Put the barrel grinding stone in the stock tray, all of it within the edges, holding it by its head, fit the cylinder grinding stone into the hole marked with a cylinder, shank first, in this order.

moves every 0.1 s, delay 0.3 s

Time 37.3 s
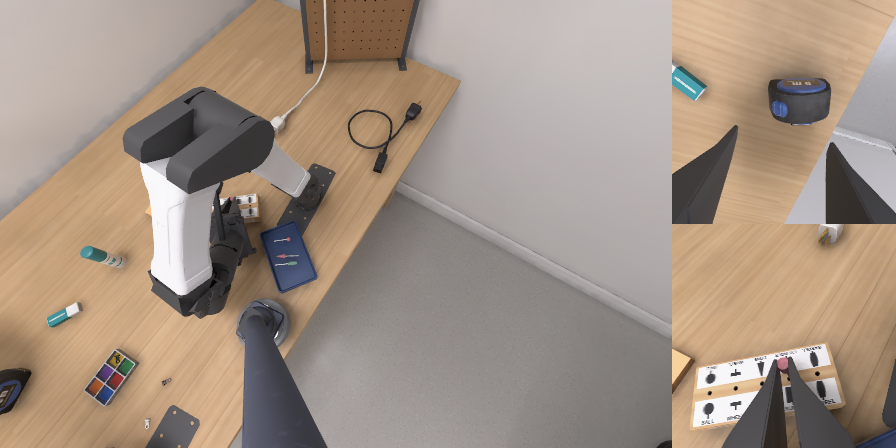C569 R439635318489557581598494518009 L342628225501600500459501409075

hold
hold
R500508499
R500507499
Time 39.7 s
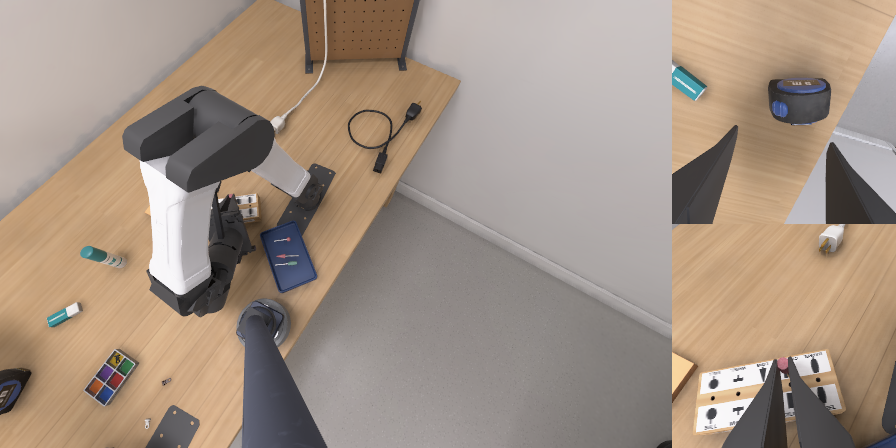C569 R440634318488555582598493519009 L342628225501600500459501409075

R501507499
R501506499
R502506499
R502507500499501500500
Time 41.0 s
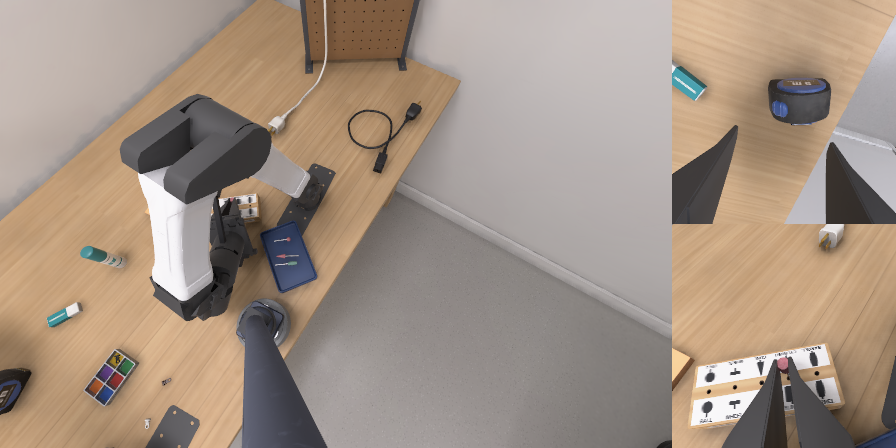C569 R439635317489555583598492519009 L342628225501600500459501409075

hold
R496506497
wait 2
R496506497
hold
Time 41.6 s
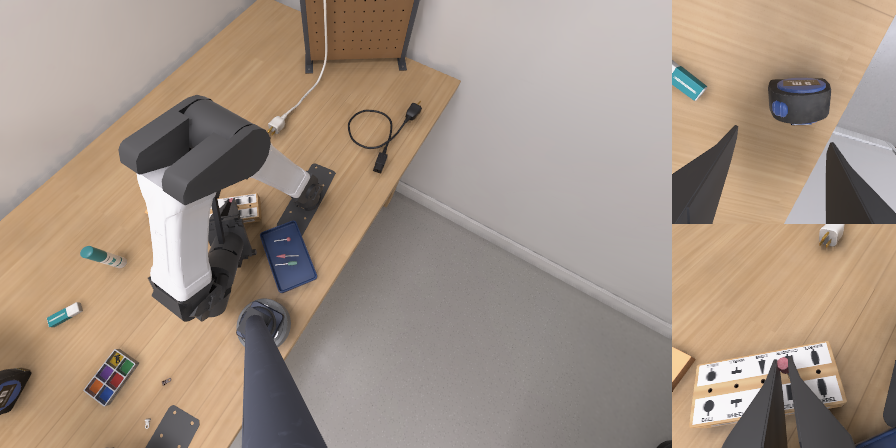C569 R439635317489555583598492518009 L342628225501600500459501409075

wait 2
R497507499
R498508500
R499509500
R499510500499499502500
R498510500
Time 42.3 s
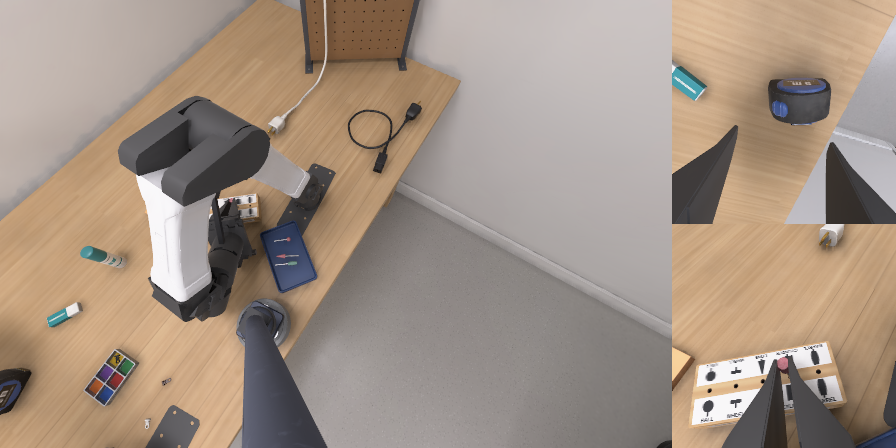C569 R439636317489555582598493518009 L342628225501600500459501409075

R498510500
R498509499500499502500
R498508500
R498509500499499502500
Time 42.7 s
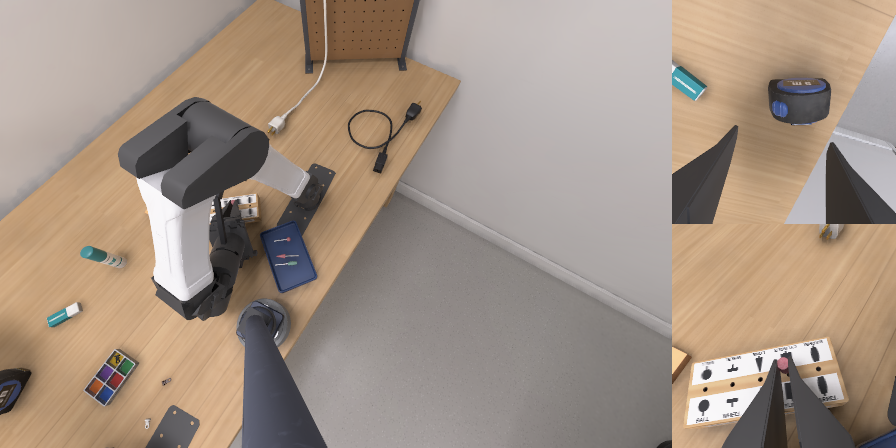C569 R439638317488556582598494518009 L342628225501600500459501409075

R498510499
hold
hold
R498510500499499502514
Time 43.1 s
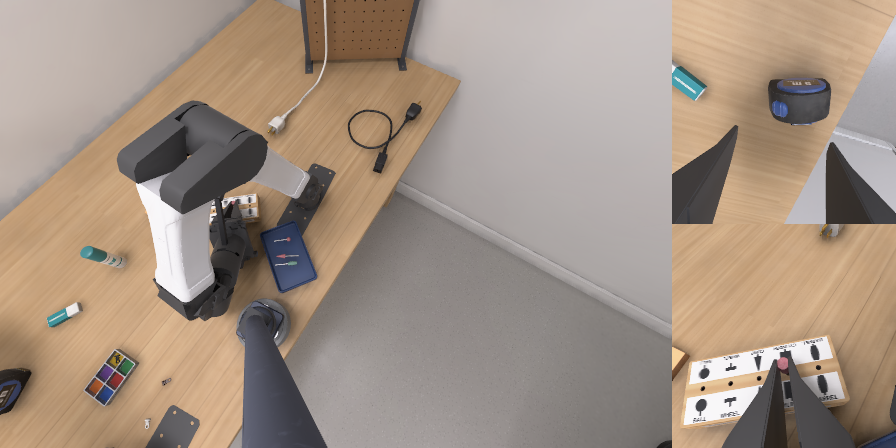C569 R439639317488556582598494519009 L342628225501600500459501409075

hold
hold
hold
R499500497500500500500
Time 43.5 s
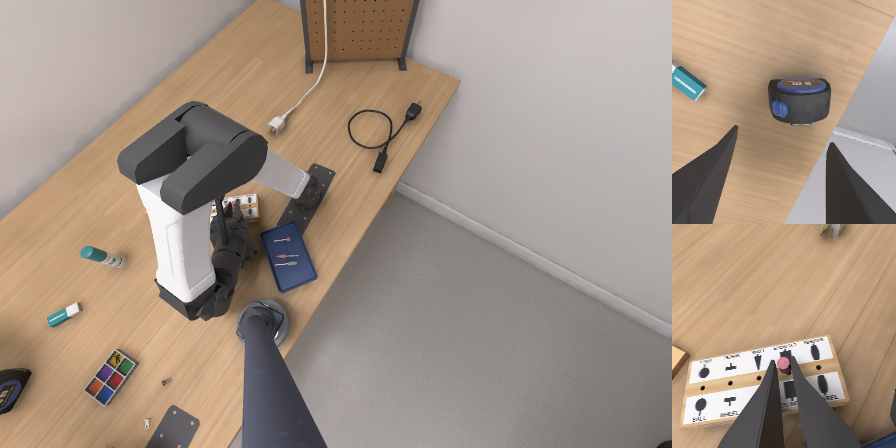C569 R439640317487556582598495519023 L342628225501600500459501409075

R501492493
R500485490498501498500
R497484488494501498500
R492483488490501499500
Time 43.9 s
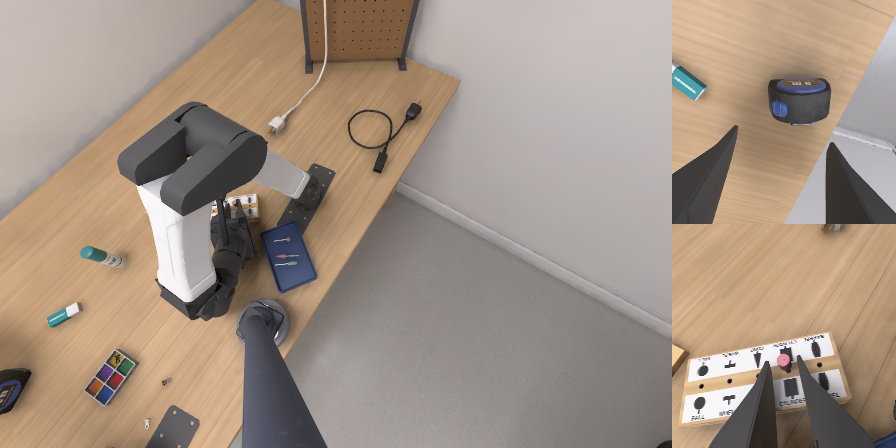C569 R439639316487556582598494519023 L342628225501600500459501409075

R488483489488501499500
R487485492488501498500
R489487494489501498500
R493490496492500498500
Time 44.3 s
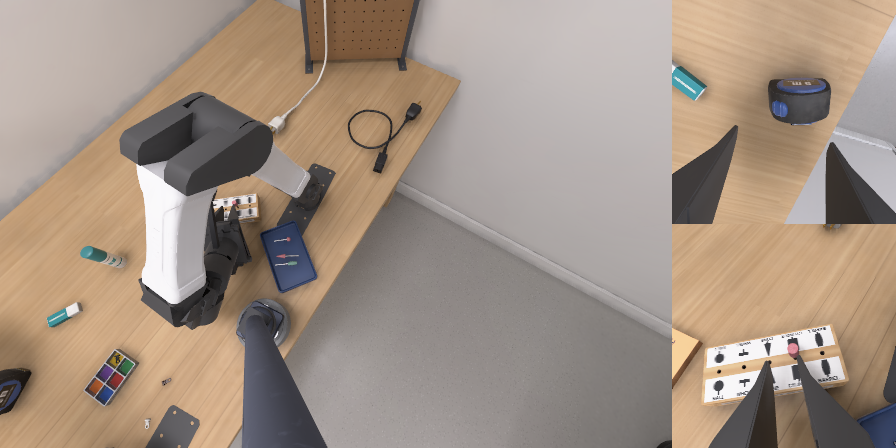C569 R436634312489564576598494519023 L342628225501600500459501409075

hold
hold
R500496500499501500500
hold
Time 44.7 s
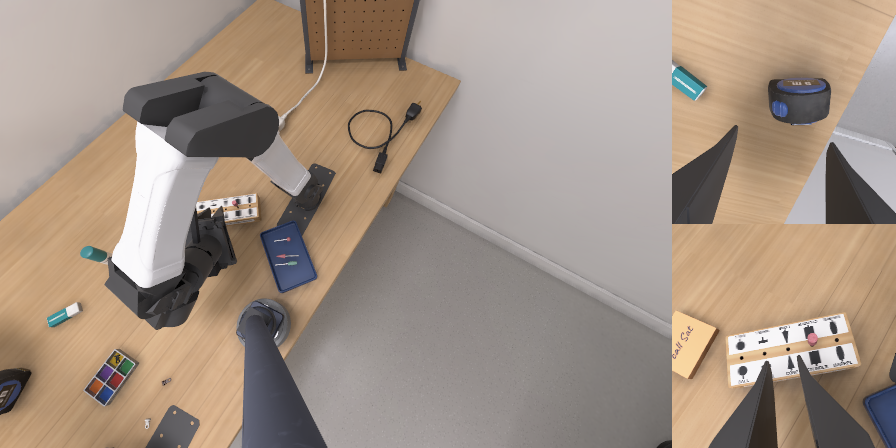C569 R433631310490572569598494520023 L342628225501600500459501409075

hold
hold
hold
hold
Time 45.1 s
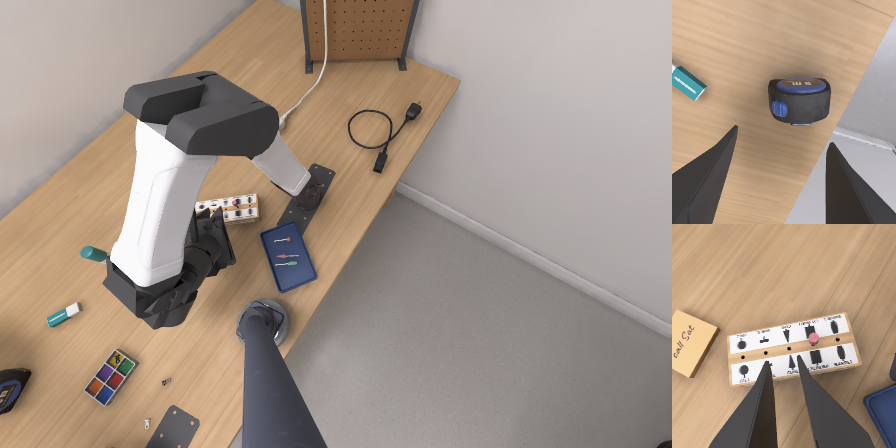C569 R433631310490572569598494519023 L342628225501600500459501409075

hold
hold
hold
hold
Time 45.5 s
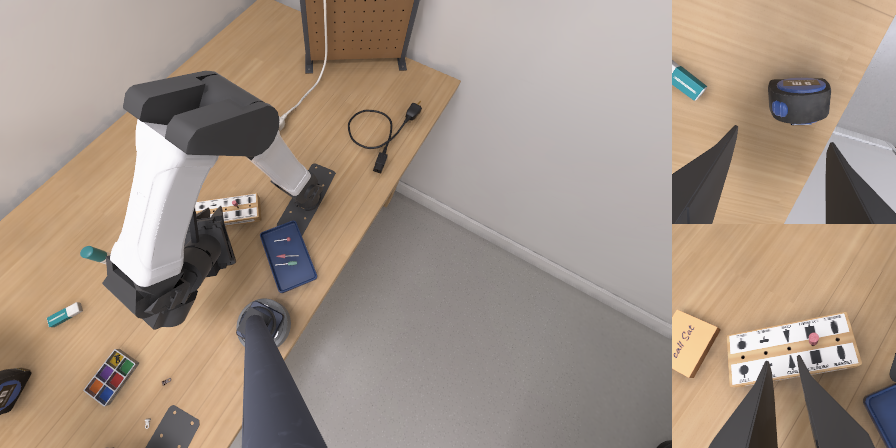C569 R433631310490572569598494519023 L342628225501600500459501409075

done
